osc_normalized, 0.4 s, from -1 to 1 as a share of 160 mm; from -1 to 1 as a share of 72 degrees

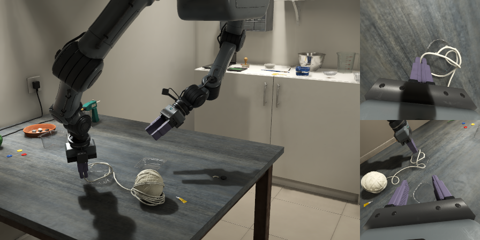R 276 6 140, 47 67 -57, 82 -57 0, 60. L 412 232 38, 19 -20 -96, -61 -79 4, 3. Base. Camera -529 1090 592, 51 -81 -29, -85 -53 -2

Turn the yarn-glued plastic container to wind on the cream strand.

[0.000, 0.000, 0.000, 0.000, 0.000, 0.000, -0.29, 0.025, -0.020, 0.007, 0.018, 0.030, -0.056, 0.88, 0.000, 0.000, 0.000]
